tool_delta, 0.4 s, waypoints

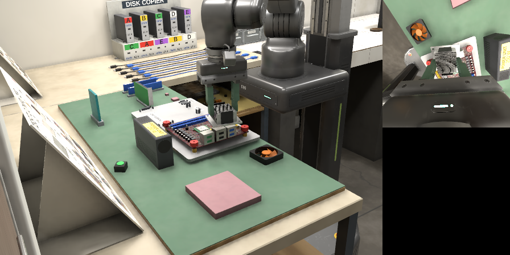R 57 354 901, 1 100 0, -97 0 -23, 49. Base. Camera 483, -2 41 91, 100 6 0

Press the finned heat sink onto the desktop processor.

R435530513500499472490 B500500500
